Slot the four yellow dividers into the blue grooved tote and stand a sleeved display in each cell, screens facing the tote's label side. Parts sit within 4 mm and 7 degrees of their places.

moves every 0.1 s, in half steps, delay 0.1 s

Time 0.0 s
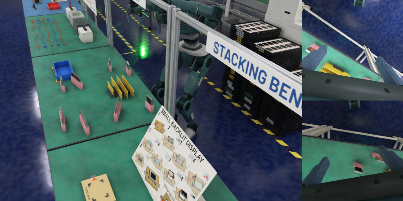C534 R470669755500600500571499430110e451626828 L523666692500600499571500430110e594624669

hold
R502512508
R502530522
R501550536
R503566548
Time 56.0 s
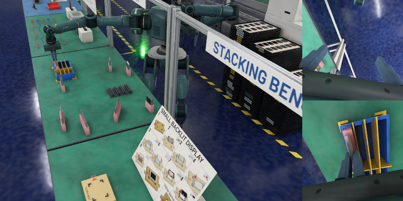C534 R328719707499600499592501540005e393660747 L550666651500600499599500489110e620624677

R500510500
R500510500
R500510500
R500510500
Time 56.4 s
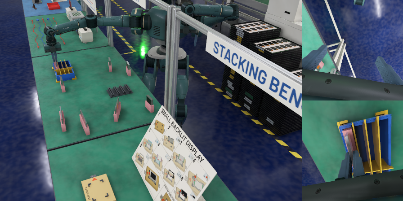C534 R328721707499600499592501540005e393661747 L550666651500600499599500489110e620624677

R500510500
R500510500
R500510500
R500512500500502500510
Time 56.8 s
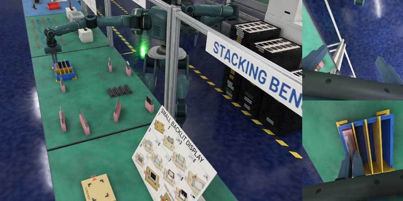C534 R328724707499600500592501540005e393661746 L550666651500600499599500489110e620624677

R500508500500502498509
hold
hold
hold
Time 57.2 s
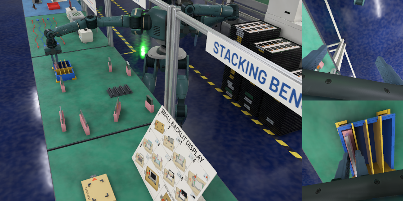C534 R328725707500600499592500539014e393661745 L550666651500600499599500489110e620624677

hold
R500476500
R500450500
R504424497500504502500
R507410495500510502522
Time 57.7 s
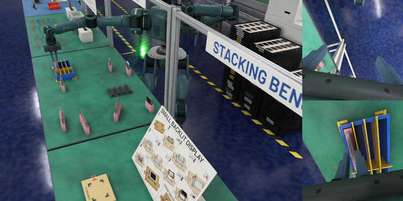C534 R328714706499600499592501538014e393660747 L550666651500600499599500489110e620624677

R512414489500520500500
R520432486502528500500
R520458486502528500500
R516482489502522498500
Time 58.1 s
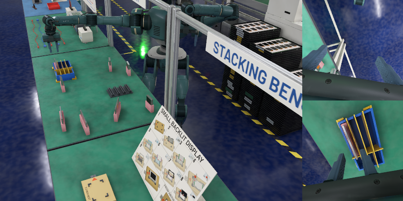C534 R332699704499600500598501521036e393658748 L550666651500600499599500489110e620624677

R509496494500512498500
R504500497500504500500
R500500500
hold
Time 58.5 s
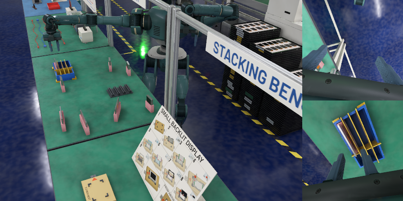C534 R333699703500600500599500515036e393658748 L550666651500600499599500489110e620624677

B500501501
B507505506
B519511517
B532519529
